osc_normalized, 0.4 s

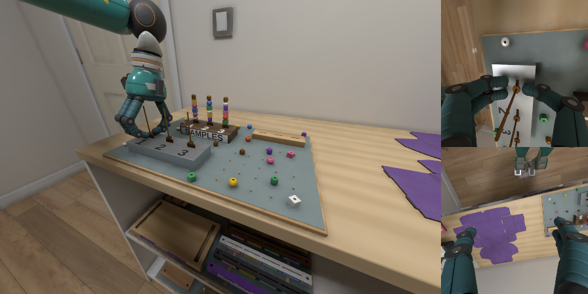R 371 -172 387, 0 0 -100, 0 100 0, 126, tips 0 -75 146, 12 74 147, -12 74 147. L 353 384 39, -23 1 -97, 97 9 -23, 19, tips 0 20 129, 12 -17 130, -12 -17 131. Base. Head 34 29. Camera 178 51 192, 73 49 -48, 56 -83 0

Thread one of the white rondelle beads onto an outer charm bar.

[0.000, 0.000, 0.000, 0.000, 0.000, 0.000, -1.00, 0.000, 0.000, 0.000, 0.000, 0.000, 0.000, 0.000, 0.000, 0.000, -0.009, 0.016, 0.056, -0.004, -0.020, -0.028, 0.73, 0.000, -0.019, -0.001, 0.000, 0.007, 0.000, 0.000, 0.010, 0.001, 0.000, 0.000, 0.000, 0.000, 0.000]
